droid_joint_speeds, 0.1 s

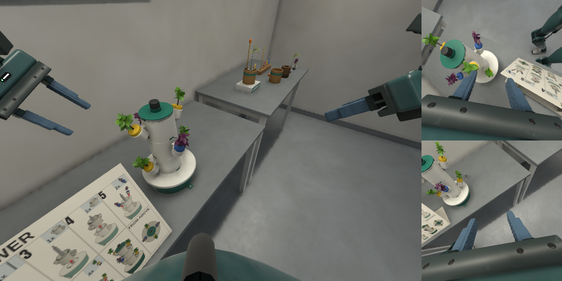R joints 102 89 -72 129 -81 72 16, 403 -294 444, 59 32 -74, 47 -88 -1, 58. L joints 107 76 -84 107 121 -81 102, 427 274 431, 20 -53 -82, -87 29 -40, 58. Torso joints 429. Base. Camera 113 -4 625, 75 -4 -66, -5 -100 0

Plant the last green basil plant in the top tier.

[0.00, 0.00, 0.00, 0.00, 0.00, 0.00, 0.00, 0.47, 0.00, 0.15, 0.02, 0.10, 0.03, 0.08, 0.66, 0.48, 0.000, 0.000, 0.000, 0.00]
